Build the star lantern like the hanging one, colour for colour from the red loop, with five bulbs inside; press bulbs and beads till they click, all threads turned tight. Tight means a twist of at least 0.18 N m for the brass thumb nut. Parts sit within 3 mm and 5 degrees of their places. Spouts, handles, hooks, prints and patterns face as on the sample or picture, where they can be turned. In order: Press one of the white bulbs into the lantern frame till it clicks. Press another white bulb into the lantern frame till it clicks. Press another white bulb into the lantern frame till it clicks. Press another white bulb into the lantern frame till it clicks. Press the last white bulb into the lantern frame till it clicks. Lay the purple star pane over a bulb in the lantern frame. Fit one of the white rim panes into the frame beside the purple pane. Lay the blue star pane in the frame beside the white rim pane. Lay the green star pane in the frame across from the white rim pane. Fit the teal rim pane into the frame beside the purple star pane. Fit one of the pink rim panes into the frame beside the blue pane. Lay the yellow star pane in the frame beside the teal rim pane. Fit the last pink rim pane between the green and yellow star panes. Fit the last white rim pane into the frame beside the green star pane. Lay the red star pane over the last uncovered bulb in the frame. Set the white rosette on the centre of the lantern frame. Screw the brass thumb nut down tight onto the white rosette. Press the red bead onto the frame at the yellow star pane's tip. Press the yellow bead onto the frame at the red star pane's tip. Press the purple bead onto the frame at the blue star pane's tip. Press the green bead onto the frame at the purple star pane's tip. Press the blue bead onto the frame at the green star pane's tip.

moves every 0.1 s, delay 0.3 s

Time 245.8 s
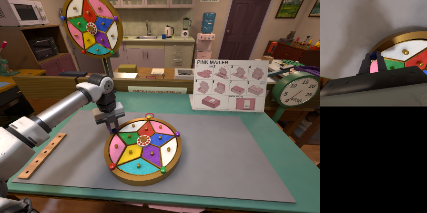C535 R446606355499600500586501550020e414561271 E504535

R500491500
R501481499
R503469497
R510461492
R517458487
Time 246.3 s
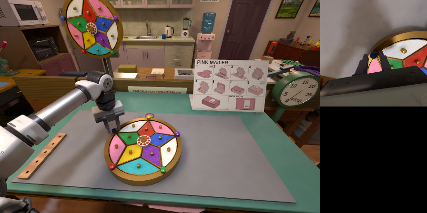C535 R446604355499600500586500550031e415561271 E504535

R524460481
R527462479500499500500
R527466479
R524470481
R521476484
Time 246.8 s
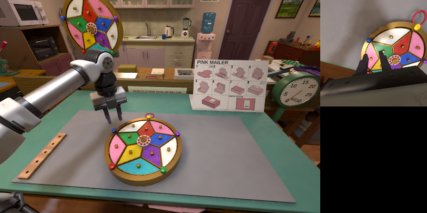C535 R454583349499600501586500550031e417551270 E504535

R517481487
R512486491499500500500
R507491494e502498502
R504495497e500502504
hold
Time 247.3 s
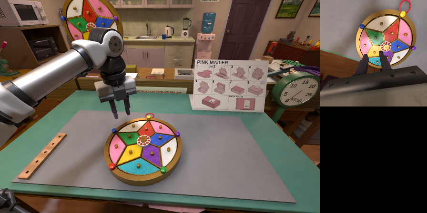C535 R465570340499600501586500551031e420543267 E504535

hold
hold
hold
hold
hold
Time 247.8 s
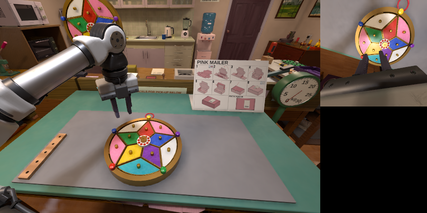C534 R466569339499600500586501551031e420543268 E504535

hold
hold
hold
hold
hold
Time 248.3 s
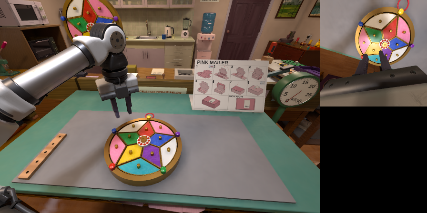C535 R466569339499600500586501551031e420543268 E504535

done
